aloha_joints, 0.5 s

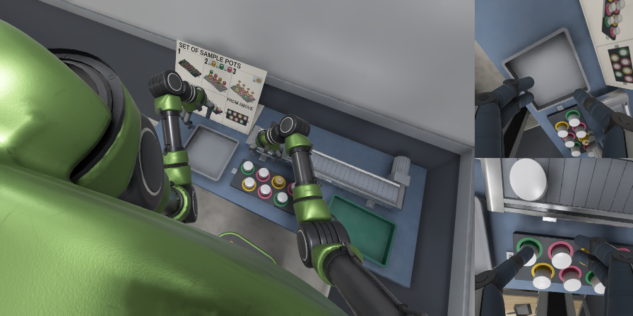R joints -37 24 67 38 -80 104, 481 160 101, -1 -1 -100, 33 -94 1, 55, tips 0 -36 145, 12 35 146, -12 35 147. L joints 41 1 115 36 -96 125, 427 432 202, -1 0 -100, 91 -42 0, 53, tips 0 35 145, 12 -34 147, -12 -35 146. Torso joints 824. Base. Camera 85 36 928, 36 23 -91, 55 -84 0
[0.707, 0.018, 2.004, 0.628, -1.668, 2.178, 0.42, 0.000, 0.035, 0.145, 0.012, -0.034, 0.147, -0.012, -0.035, 0.146, -0.641, 0.411, 1.178, 0.666, -1.399, 1.822, 0.43, 0.000, -0.036, 0.145, 0.012, 0.035, 0.146, -0.012, 0.035, 0.147, 0.824, 0.000, 0.000, 0.000]

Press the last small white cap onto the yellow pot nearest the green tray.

[0.707, 0.016, 2.008, 0.629, -1.669, 2.178, 0.42, 0.000, 0.036, 0.145, 0.012, -0.035, 0.147, -0.012, -0.036, 0.146, -0.640, 0.652, 0.816, 0.649, -1.143, 1.937, 0.43, 0.000, -0.037, 0.145, 0.012, 0.036, 0.146, -0.012, 0.035, 0.147, 0.824, 0.000, 0.000, 0.000]
